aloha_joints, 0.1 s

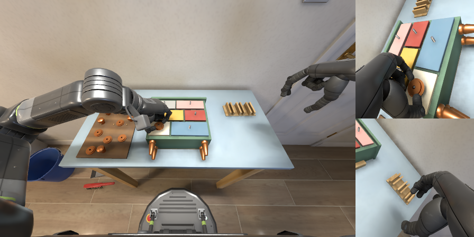R joints 149 88 -109 123 99 -81 19, 380 -345 230, 0 0 -100, 94 33 0, 55, tips 15 12 125, 24 81 125, 6 82 125, -10 40 66, -22 39 59. L joints 82 44 -64 133 72 -82 41, 369 67 109, -7 1 -100, -70 71 6, 17, tips 16 -24 107, 17 -67 108, 7 -45 63, -10 -43 56, -22 -42 51. Torso joints 212. Base. Head 0 46. Camera 132 -1 469, 60 0 -80, 0 -100 0
[1.438, 0.760, -1.117, 2.327, 1.264, -1.426, 0.722, 0.18, 0.016, -0.024, 0.107, 0.017, -0.067, 0.108, 0.007, -0.045, 0.063, -0.010, -0.043, 0.056, -0.022, -0.042, 0.051, 2.608, 1.536, -1.907, 2.151, 1.722, -1.420, 0.324, 0.57, 0.015, 0.012, 0.125, 0.024, 0.081, 0.125, 0.006, 0.082, 0.125, -0.010, 0.040, 0.066, -0.022, 0.039, 0.059, 0.212, 0.000, 0.000, 0.000, 0.001, 0.800]

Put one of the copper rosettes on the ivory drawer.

[1.417, 0.764, -1.129, 2.332, 1.238, -1.414, 0.721, 0.03, 0.016, -0.037, 0.101, 0.020, -0.053, 0.102, 0.006, -0.045, 0.062, -0.010, -0.043, 0.056, -0.022, -0.042, 0.051, 2.608, 1.536, -1.907, 2.151, 1.722, -1.420, 0.324, 0.57, 0.015, 0.011, 0.125, 0.024, 0.081, 0.125, 0.006, 0.082, 0.125, -0.010, 0.040, 0.066, -0.021, 0.039, 0.059, 0.212, 0.000, 0.000, 0.000, 0.001, 0.800]
